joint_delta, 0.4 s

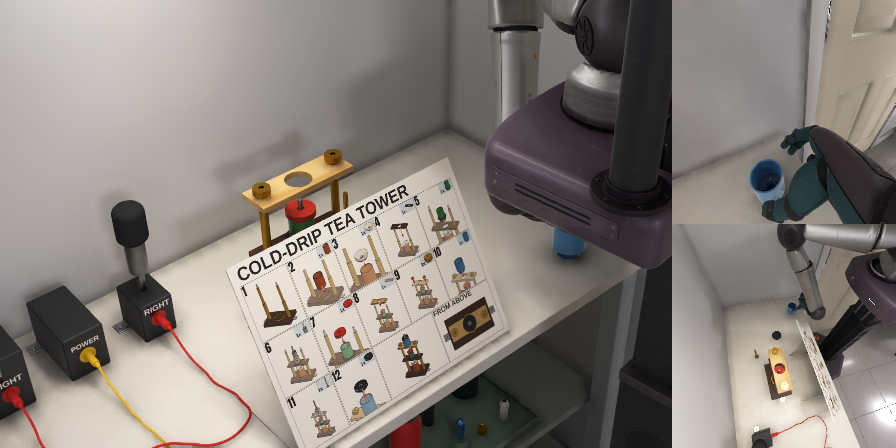R joints 31 96 10 113 59 -74 79, 246 -225 105, 41 -49 -77, -77 -64 0, 76, tips 15 1 124, 24 93 125, 6 91 125, -10 40 66, -22 39 59. Torso joints 937. Base. Camera -546 1045 1170, 60 -55 -59, -70 -71 -5

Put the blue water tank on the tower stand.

R500500500500500500500496t500487499i492513498m499455452r500500500l500500500 B500500500
